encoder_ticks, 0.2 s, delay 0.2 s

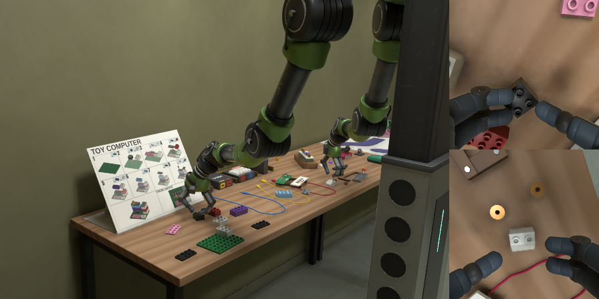R joints 48 21 60 19 -49 147, 465 -619 43, -7 3 -100, -91 40 7, 42, tips 0 -30 130, 12 29 131, -12 29 131. L joints -22 24 51 -38 -53 -114, 614 63 22, 0 0 -100, 89 46 0, 20, tips 0 19 130, 12 -18 131, -12 -18 131. Torso joints 738. Base. Camera -494 1161 672, 64 -72 -26, -74 -67 2
2599,2286,2732,2264,1488,3720,42,0,-30,130,12,29,131,-12,29,131,1798,2317,2633,1620,1447,756,20,0,19,130,12,-18,131,-12,-18,131,738,0,0,2048

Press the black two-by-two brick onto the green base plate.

2599,2287,2730,2263,1489,3720,42,0,-30,130,12,29,131,-12,29,131,1798,2319,2623,1617,1458,762,2,0,17,129,12,-15,130,-12,-15,130,738,0,0,2048
